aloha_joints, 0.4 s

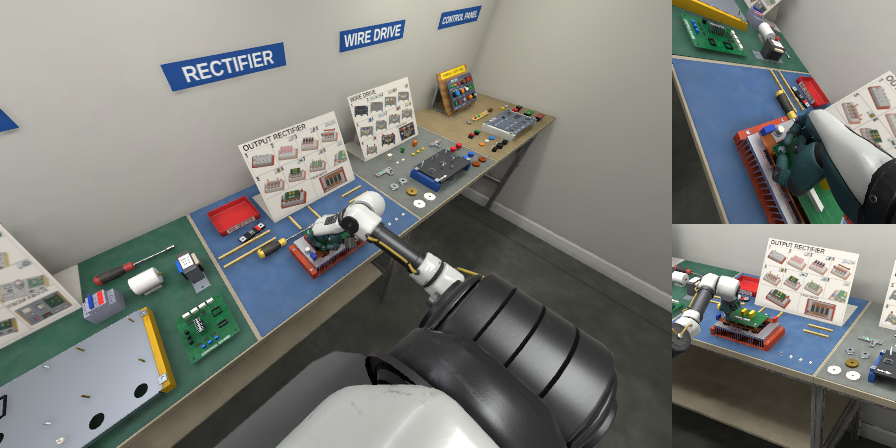R joints -3 39 113 56 -66 -22, 425 -312 83, 6 5 -100, 81 58 7, 7, tips 17 31 106, 18 63 108, 7 44 72, -10 40 63, -22 40 57. Torso joints 447. Base. Head -39 48. Camera 50 -56 698, 52 -42 -75, -63 -77 0
[-0.054, 0.683, 1.972, 0.969, -1.156, -0.388, 0.07, 0.017, 0.031, 0.106, 0.018, 0.063, 0.108, 0.007, 0.044, 0.072, -0.010, 0.040, 0.063, -0.022, 0.040, 0.057, 0.447, 0.000, 0.000, 0.000, -0.685, 0.838]

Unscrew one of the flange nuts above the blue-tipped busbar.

[-0.102, 0.332, 2.072, 0.159, -1.237, 0.268, 0.07, 0.017, 0.032, 0.106, 0.018, 0.063, 0.108, 0.007, 0.044, 0.074, -0.010, 0.040, 0.066, -0.022, 0.040, 0.058, 0.447, 0.000, 0.000, 0.000, -0.685, 0.838]
